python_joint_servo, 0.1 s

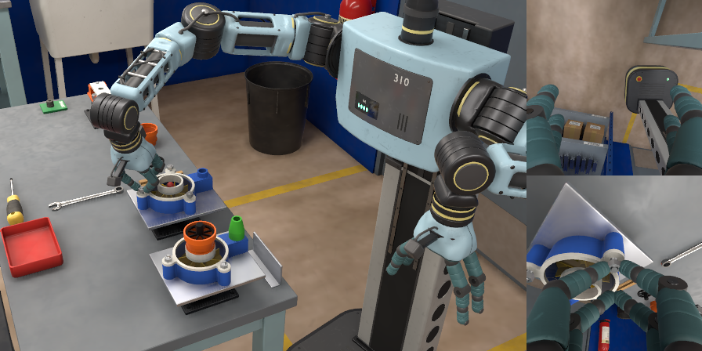R joints 102 32 -117 65 106 -100 85, 517 -291 968, -34 -23 -91, 55 -84 1, 7, tips 18 -12 131, 19 12 132, -19 6 130, -19 -6 130. L joints 128 84 -116 124 -80 98 -50, 372 334 1045, 0 0 -100, 0 -100 0, 112, tips 19 66 131, 19 -66 131, -19 -66 131, -19 66 131. Torso joints 708. Base. Camera 1029 686 1682, -55 -64 -54, -77 64 3
right.servo_j([1.782, 0.550, -2.049, 1.129, 1.852, -1.747, 1.490])
right.gripper.move(0.007)
right.move_thumb(0.018, -0.012, 0.131)
right.move_index(0.019, 0.012, 0.132)
right.move_middle(-0.019, 0.006, 0.130)
right.move_ring(-0.019, -0.006, 0.130)
left.servo_j([2.236, 1.461, -2.020, 2.167, -1.394, 1.707, -0.868])
left.gripper.move(0.112)
left.move_thumb(0.019, 0.066, 0.131)
left.move_index(0.019, -0.066, 0.131)
left.move_middle(-0.019, -0.066, 0.131)
left.move_ring(-0.019, 0.066, 0.131)
torso.move(0.708)
base.move(0.000, 0.000, 0.000)

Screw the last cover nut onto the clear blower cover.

right.servo_j([1.737, 0.583, -1.997, 1.007, 2.024, -1.759, 1.981])
right.gripper.move(0.000)
right.move_thumb(0.018, -0.001, 0.126)
right.move_index(0.019, -0.008, 0.122)
right.move_middle(-0.019, -0.007, 0.124)
right.move_ring(-0.019, 0.007, 0.123)
left.servo_j([2.238, 1.463, -2.019, 2.168, -1.393, 1.709, -0.868])
